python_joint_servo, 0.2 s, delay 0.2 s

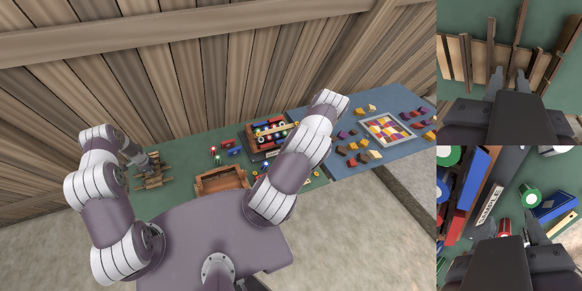R joints 54 56 19 82 0 22 -8, 313 -540 100, 0 0 -100, -72 -69 0, 57. L joints 7 60 31 71 0 19 -98, 468 239 40, -1 0 -100, -100 0 1, 26. Torso joints 883. Base. Camera 8 -23 904, 50 -16 -85, -31 -95 0
right.servo_j([0.950, 0.983, 0.330, 1.436, -0.002, 0.388, -0.139])
right.gripper.move(0.057)
left.servo_j([0.125, 1.039, 0.544, 1.243, 0.007, 0.327, -1.704])
left.gripper.move(0.026)
torso.move(0.883)
base.move(0.000, 0.000, 0.000)

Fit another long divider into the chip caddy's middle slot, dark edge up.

left.servo_j([0.124, 1.053, 0.547, 1.233, 0.016, 0.309, -1.712])
